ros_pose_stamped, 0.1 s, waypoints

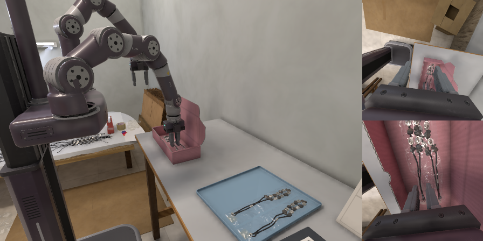R 447 17 44, 0 1 -100, 100 0 0, 20. L 367 314 313, -1 0 -100, 100 0 -1, 58. Base. Camera 123 -860 503, 36 87 -34, 92 -39 -3
right_pose: {position: {x: 0.4471, y: 0.0168, z: 0.0438}, orientation: {x: -0.706, y: -0.708, z: -0.001, w: 0.003}}
right_gripper: {position: 0.0202}
left_pose: {position: {x: 0.3670, y: 0.3137, z: 0.3125}, orientation: {x: -0.707, y: -0.707, z: 0.004, w: 0.002}}
left_gripper: {position: 0.0583}
base: {forward: 0.0000, left: 0.0000, turn_left: 0.000}

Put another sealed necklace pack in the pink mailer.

right_pose: {position: {x: 0.4480, y: 0.0112, z: 0.0393}, orientation: {x: -0.706, y: -0.709, z: -0.001, w: 0.001}}
right_gripper: {position: 0.0301}
left_pose: {position: {x: 0.3669, y: 0.3138, z: 0.3125}, orientation: {x: -0.704, y: -0.710, z: 0.001, w: 0.002}}
base: {forward: 0.0000, left: 0.0006, turn_left: 0.000}
